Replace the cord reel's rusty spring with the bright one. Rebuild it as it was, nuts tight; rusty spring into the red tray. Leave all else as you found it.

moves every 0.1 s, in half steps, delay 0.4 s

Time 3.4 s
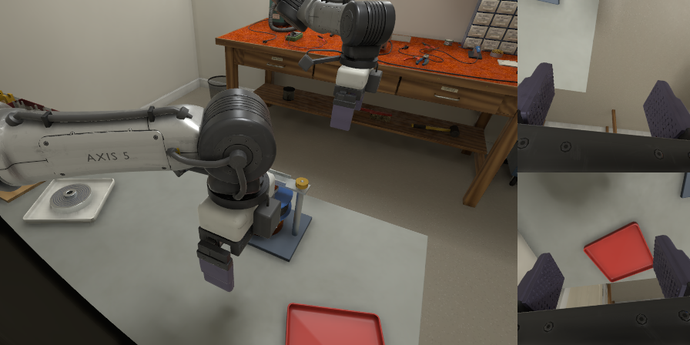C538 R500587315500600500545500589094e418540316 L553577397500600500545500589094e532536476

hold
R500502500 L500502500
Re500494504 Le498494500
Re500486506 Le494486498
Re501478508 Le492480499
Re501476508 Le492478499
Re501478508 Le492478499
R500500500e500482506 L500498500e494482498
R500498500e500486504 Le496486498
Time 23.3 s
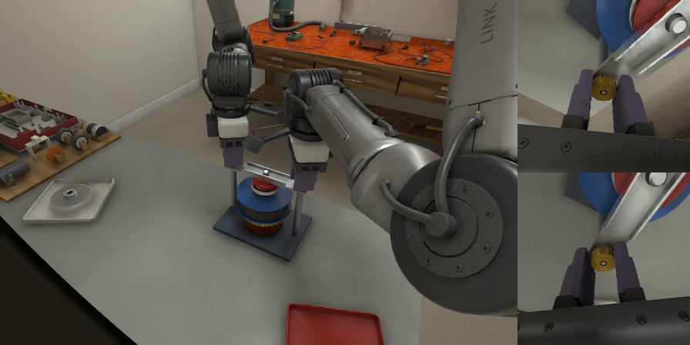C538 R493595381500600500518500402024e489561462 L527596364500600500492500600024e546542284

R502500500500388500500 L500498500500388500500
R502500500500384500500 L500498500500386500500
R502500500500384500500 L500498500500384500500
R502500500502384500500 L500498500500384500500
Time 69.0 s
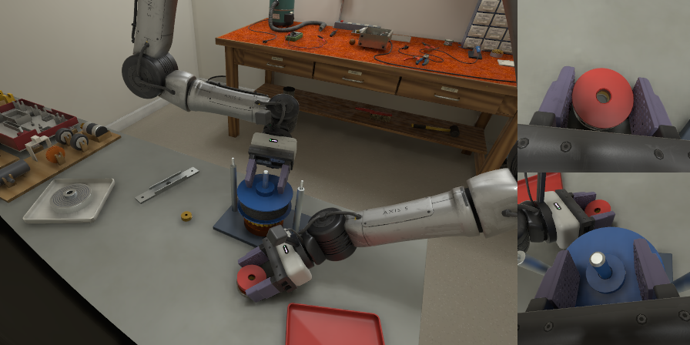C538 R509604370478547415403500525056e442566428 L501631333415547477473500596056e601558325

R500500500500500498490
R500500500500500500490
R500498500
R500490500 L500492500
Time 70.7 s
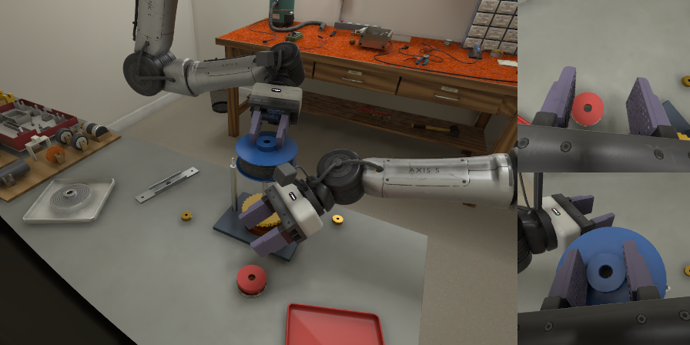C538 R509575371478547415403500525039e441566432 L503600336418547469464500593054e612550322

R431532575500504500500 L524482582498484502500e508510582
R434556561500504500500 L526496584498484500500e506508582
R442580534500504500500 L526514584500484500500e502506582
R451596514500504500500 L526530580500486500500e500506576
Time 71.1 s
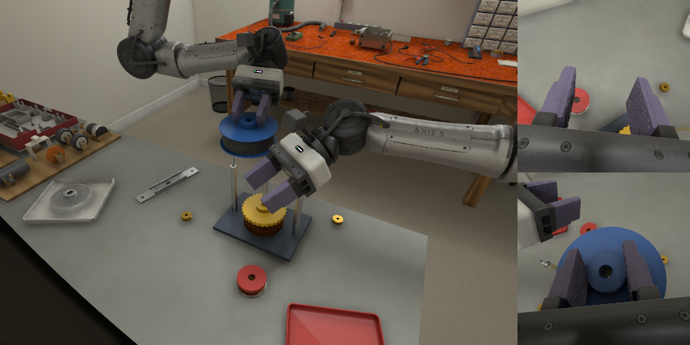C538 R498572386476547415404500527039e432559449 L506585346422548461455500589054e616550330

R458604499500504500500 L523550568500486500500e491506565
R460604497500504502500 L520566557500484500500e484510555
R462598495500504502500 L513578543500484500500
R466588497502504500500e504512480 L510584529500486500500
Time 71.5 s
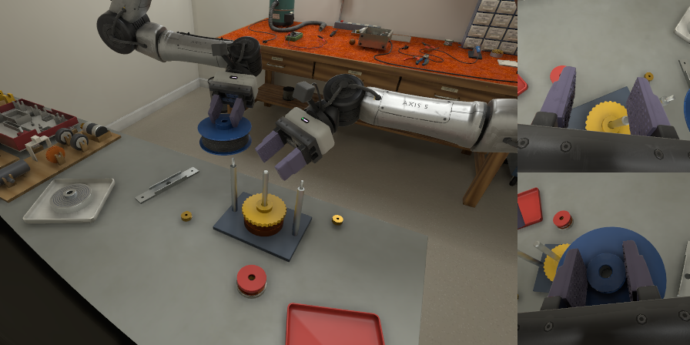C538 R485583398474547416404500530039e419548459 L511584363426547452445500584054e617552347

R474564498 L507578519500488500500
R484540497 L507568514502490500500
R492518501 L505548512502492500500
L502530506
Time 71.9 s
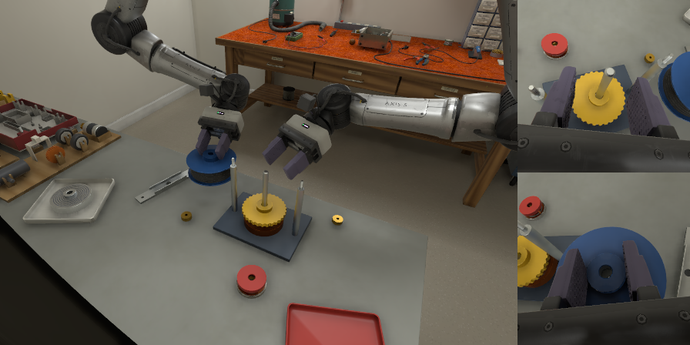C538 R476605397471546416405500532039e418549455 L515596376432547444436500577054e614554360

R500498500 L500514504500498498500
hold
hold
hold
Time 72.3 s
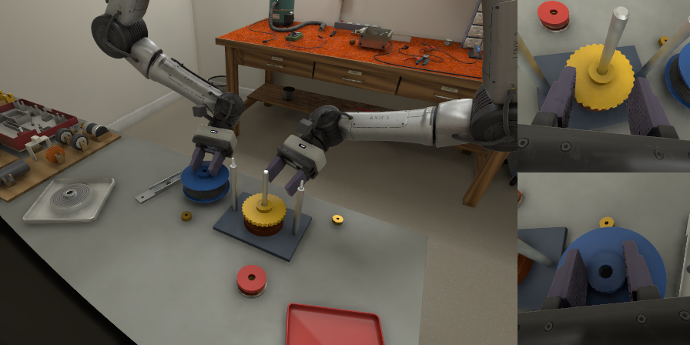C538 R472615397471547417406500533039e419550453 L517610379436547439431499572054e608557365

R500502502 L496502494
R500506502 L489506487
R500510500498502500500 L478510478
R500514500 L470514470
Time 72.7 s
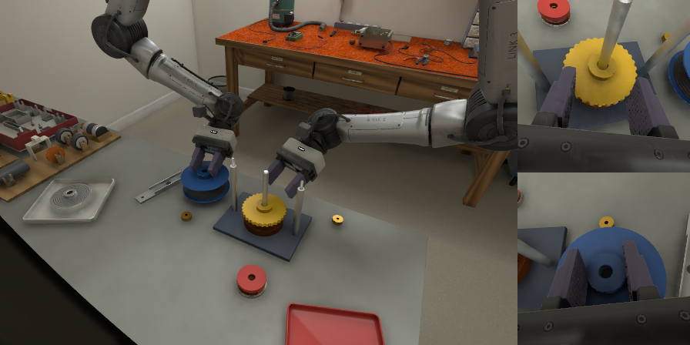C538 R472615397471547417406500533039e419550453 L517612380437547438430500571054e607557366

R502516500 L468514470
R500516500 L472514472
R500512500 L478510480
R500508502 L485508487
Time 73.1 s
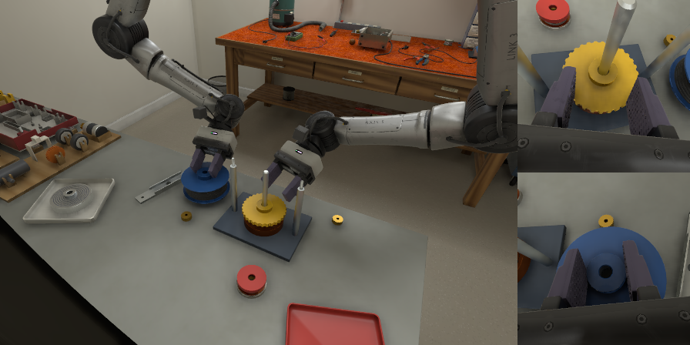C538 R472617397470547417406500534039e419551453 L515613377437547438430500571054e606558365

L494504494
hold
hold
R500500500500500500517 L500500500500500500460
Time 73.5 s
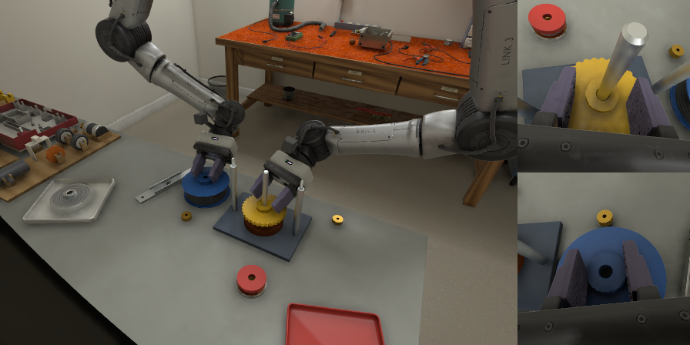C538 R472620397470547417406500534039e421552452 L509616371437547438430500571054e602560363

L500500500500500500460
L500500500500500500460
hold
L500500500500500500460
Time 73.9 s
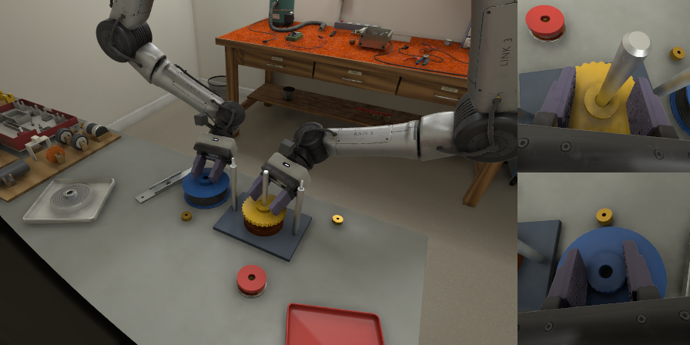C538 R472620397470547417406500534039e421552452 L508617371437547438430500571054e602561362

L500500500500500500460
L500500500500498500464
hold
R500498500 L500498500
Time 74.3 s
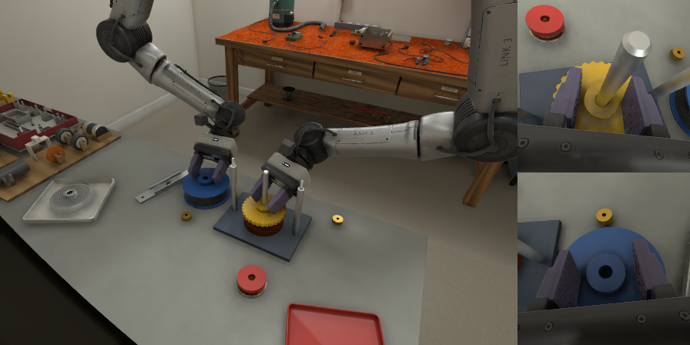C538 R472620397470547417406500534056e421552452 L508617371437547438430500571039e602561362

R500488500 L500488500
R500476500500500500494 L500472500
R506462500 L500446500
R516454495e492494501 L500424500e526488496
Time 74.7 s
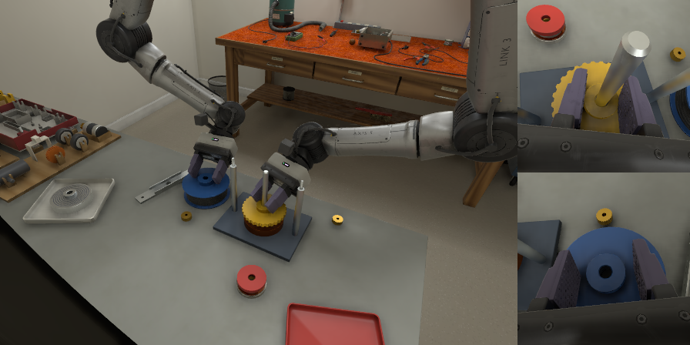C538 R472620397470547417406500534056e421552452 L508617371438547438429500571035e601561363

R541466485500498500500 L500410500
R562488473500496500500 L500404500
R584504468500494500500 L502402502
R592512465500494500500 L502408500
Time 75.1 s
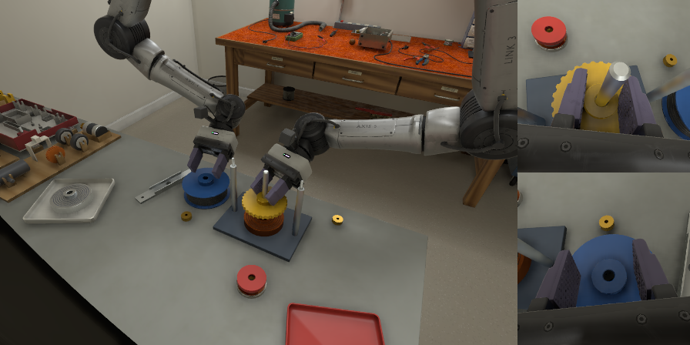C538 R473615397470547417406500534056e420551453 L508609371438548438429500571035e604559363

R595514463498494500500e571546461 L514428493500502502500
R597514463500494500500e573542458 L529452484
R589512463500494500500e569534463 L552476470498506500500
R578510470500494498500e562526471 L571492463498508500500
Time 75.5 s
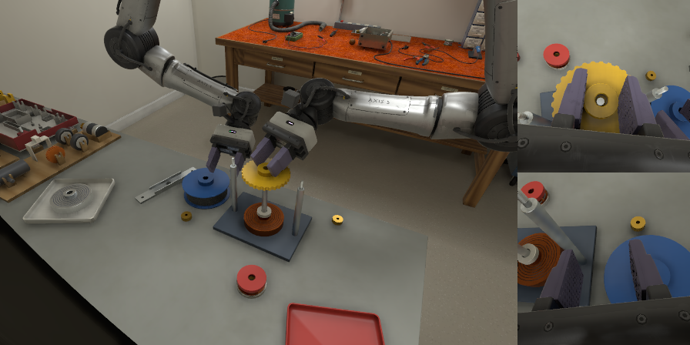C538 R487612392472547416405500531050e426556450 L508589371438548438429500571035e609556364

R557508480e545518479 L587498455500510500500
R537506487 L591500451500508500500
R516502495 L591506451500508500500
L587516455498508500500
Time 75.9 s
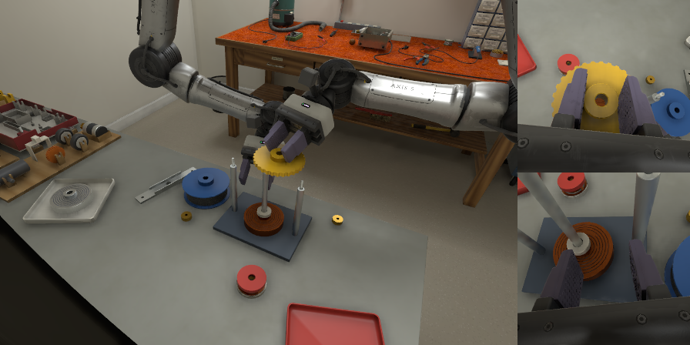C538 R506615385476546415404500527050e441564442 L516580367436547440432500573035e617551360

L577538460500510500500e528446422
L560564469500510500500e508470441
L535586481500510500500e492500471
L516598495500508500500e480524498
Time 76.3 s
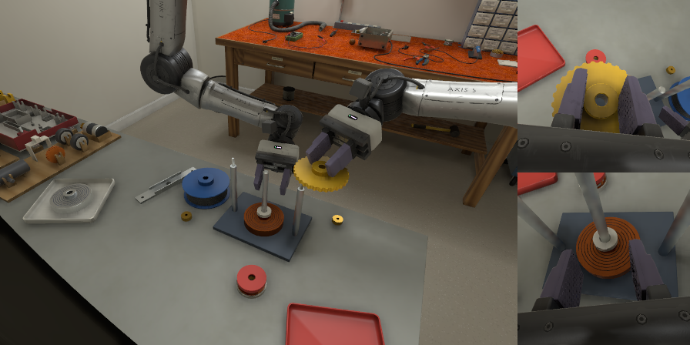C538 R513616382477546415404500526050e448567439 L535581357432547444437500577035e631539342

L502604500500508500500
L500604500500510500500
L500598500500510498500
L500586502502508498500
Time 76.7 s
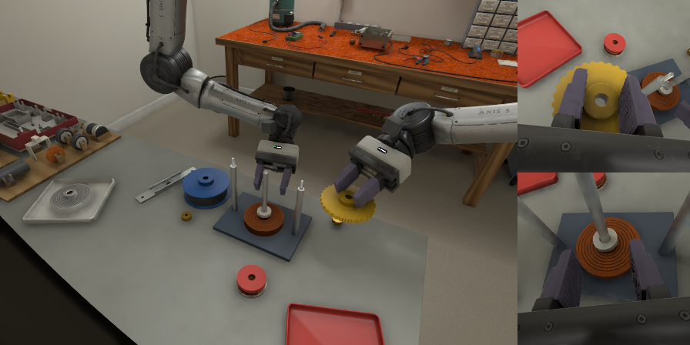C538 R513616382477547415403501526050e448567439 L546595352428547449442500582035e634532330

L498562502
L500538502500504500500
L500518502
hold
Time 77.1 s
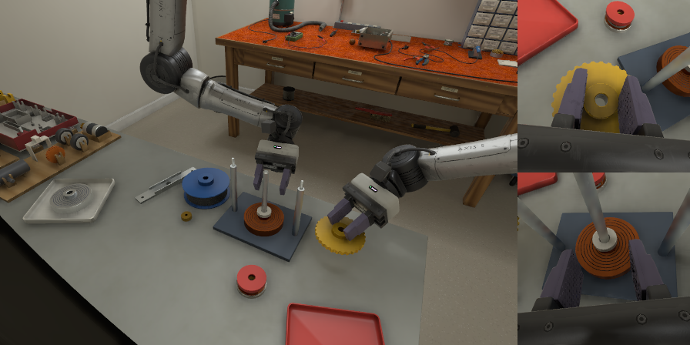C538 R513616382477547415404500526050e448567439 L546616352425546454448500585035e628540332

hold
hold
R497504492500498500500 L502502500
R497506484 L500506500
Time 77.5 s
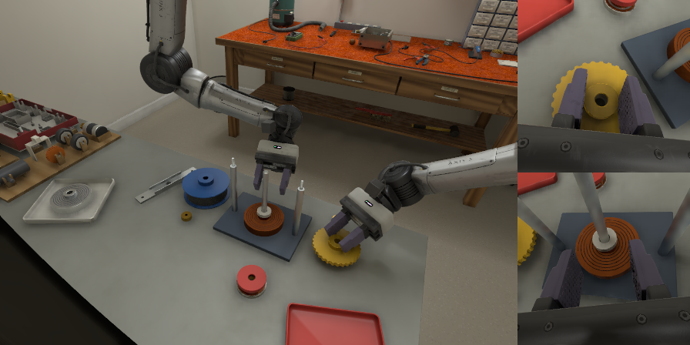C538 R513616382477547415404500526050e448567439 L546623352423547456450500586035e624544334

R492510469 L500512500
R489512459 L498516500
R489516457 L500518500500500498500
R489514465 L500518498
R492512473 L502514500
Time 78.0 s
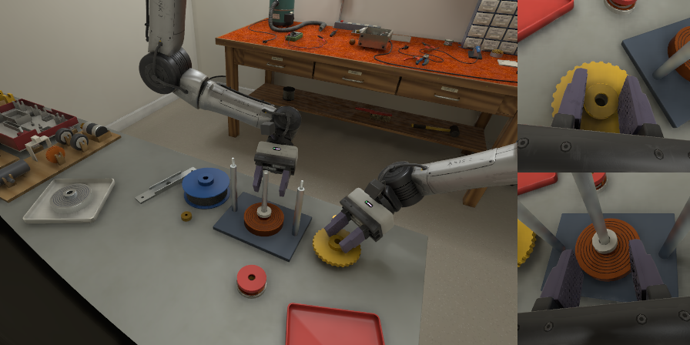C538 R512617381478546414403500525050e448567438 L546624352424547456450500586035e624544334

R495508480502500502500 L500510500
hold
R500502498
hold
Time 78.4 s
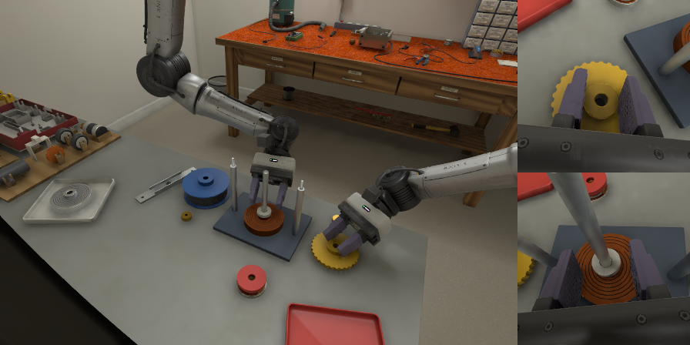C538 R510620372478546414403500525050e448567434 L546627352424547456450500586035e622546335

R500500500500500500460 L500502500500500500518
R500498500500500500460
R500500500500500498460
R500500500
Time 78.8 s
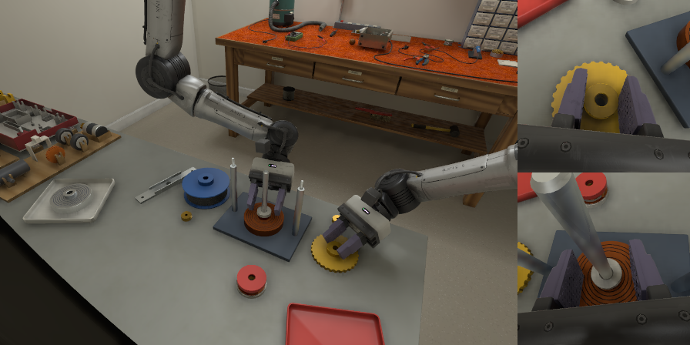C538 R509621370477547415403499525050e448568432 L546629352424547456450500586035e622547335

R500500500500500500460
R500500500500500500462
hold
hold
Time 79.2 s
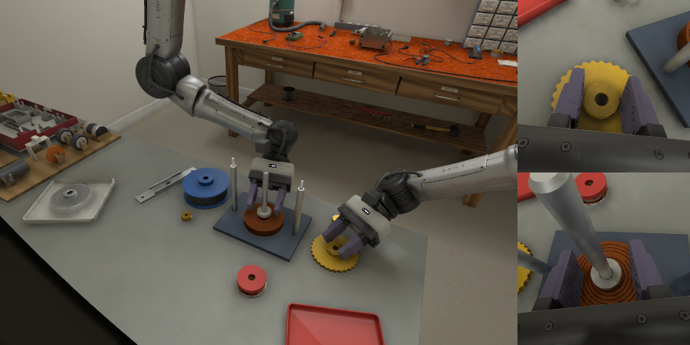C538 R509621370478547415403500525048e448568433 L546629352424547456450500586043e622547336

R500492500 L500494500
R500480500 L500484500
R500456500e484496501 L500468504500498500494
R500428500e478494504 L497452510
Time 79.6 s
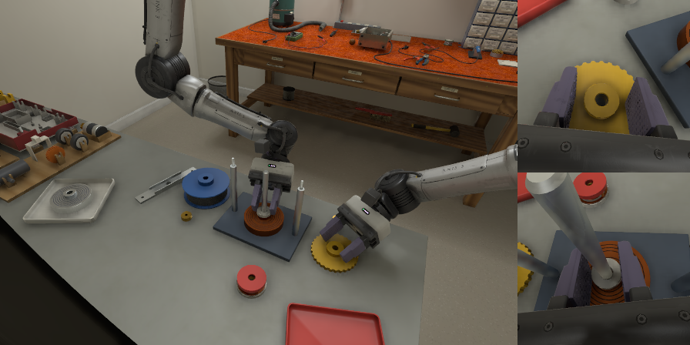C538 R509621370478547415403500525031e448568433 L545629352424547456450500586053e622547335

R500408500e478494506 L490454529500496500500
R500400500e483494507 L482472556500492500500
R500398502e486496507 L468488577500486500500
R500400500e492498505 L454496584500484500500
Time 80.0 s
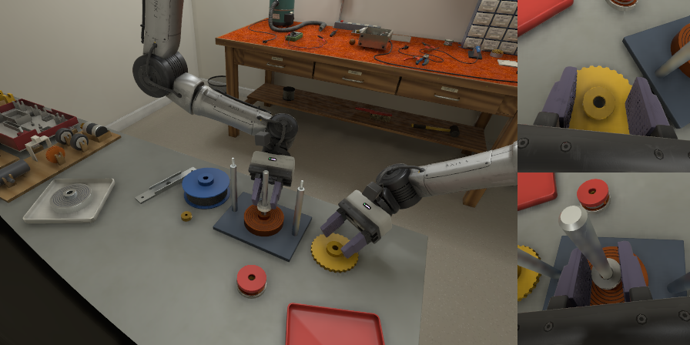C538 R509614370478547415403500525031e446567433 L545624352424547455449500586053e623545335

R496418494498500502500e494498498 L440498577500482500500
R489446487498498502500 L429500566500482500500
R476480472498494500500 L422500550500482500500
R462512453500488500500 L420500536500484500500
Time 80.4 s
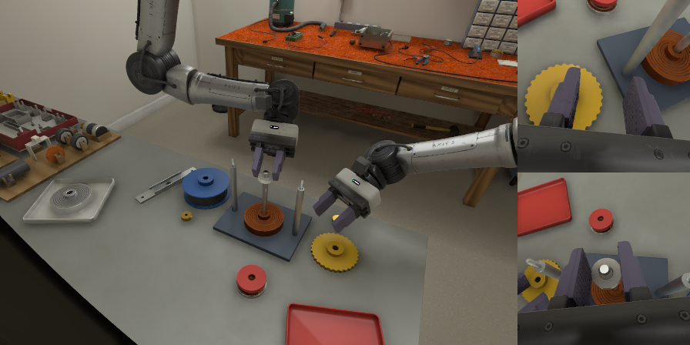C538 R509594370478548415403500525031e442566434 L540619364428547450443500582047e624546343

R449534440500482500500 L434498523500488500500e449526542
R443544430500480500500 L453498514500492500500
R438546428500478500500e426464455 L476500506
R438546426500478500500e432462453 L492500503
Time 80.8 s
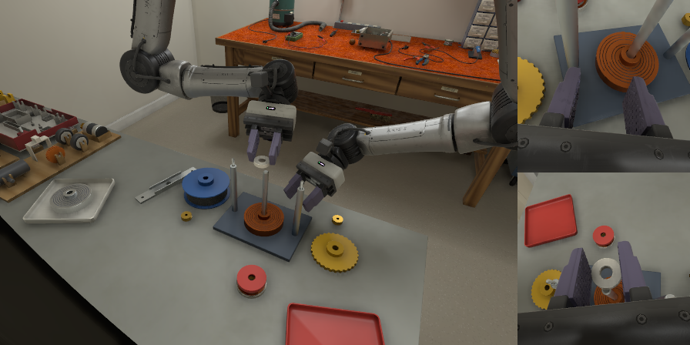C538 R506585366480547414403500522031e439565433 L526619377435547441433500574047e614554361

R439552430500478500500e441462460
R439558438500478500500e451466468 L500500500
R443570460500478500500e462472479
R449582484502478500500
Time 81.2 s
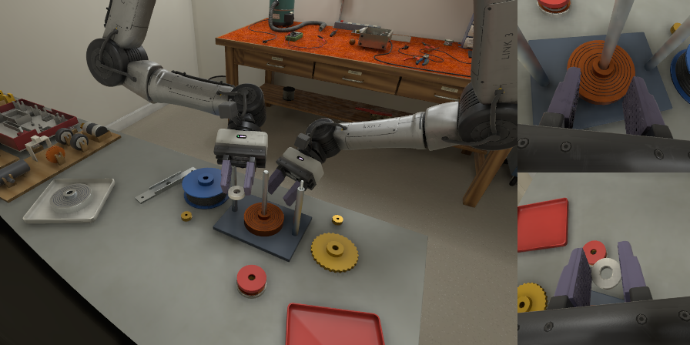C538 R494594352493547412400500508031e425559425 L517619380438547438429501571047e605558367

R460588507502480500500
R472586524502482500500
R480570530500484500500
R488548523500488500500
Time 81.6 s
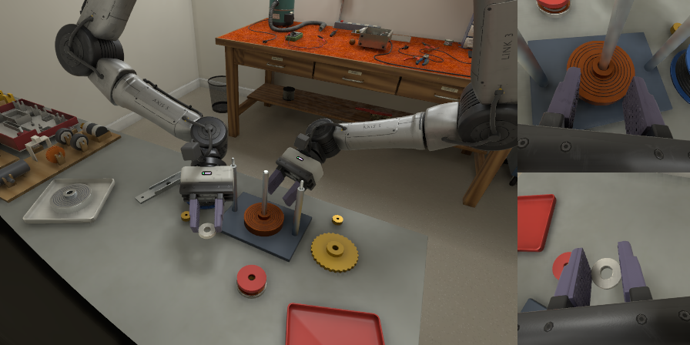C538 R482607340506546412400499492031e415552418 L517619379438547438430500571047e605558367

R493526513
R498510504
hold
hold
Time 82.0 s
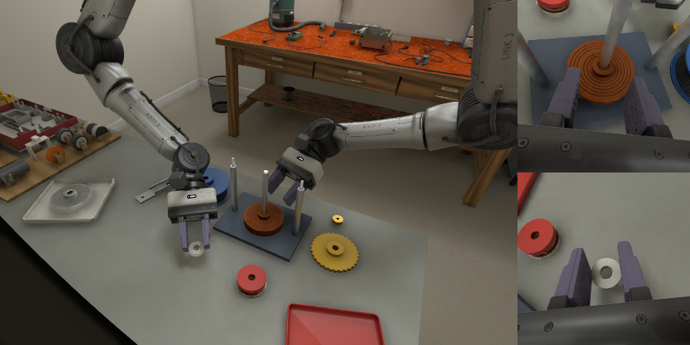C538 R476623345518547413402500480031e414552421 L517619380438547438430500571047e605558367

R500502500 L496502494
R500506500 L489506489
R500512498 L476510478
R500518498 L470514470
R500520500 L468514468
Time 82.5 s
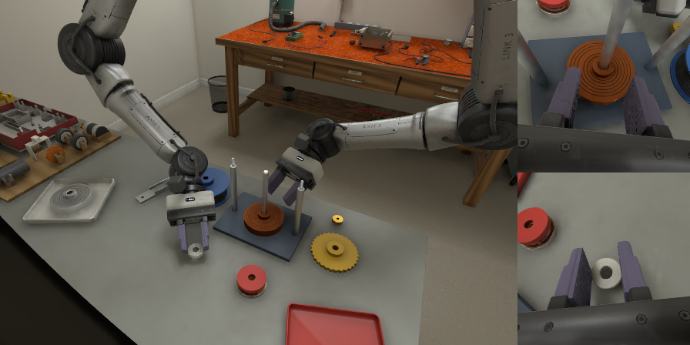C538 R476625346519547414402500479031e415552421 L517619379438547438430500571047e605558367

R502518500 L472514474
R502514500e505502490 L479510482
R500510500 L487508487502500502500
L493506492
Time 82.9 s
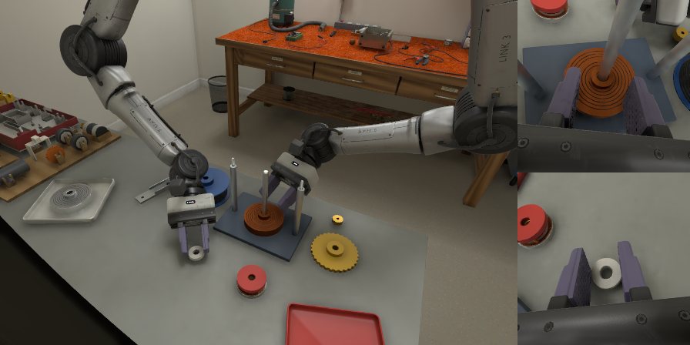C538 R476628345519547414402500479031e416553421 L513621375438547438430500571047e603560366

L498502498500500500500
L500500500
R500500500500500500518 L502500500500500500460
L502500500500500500460
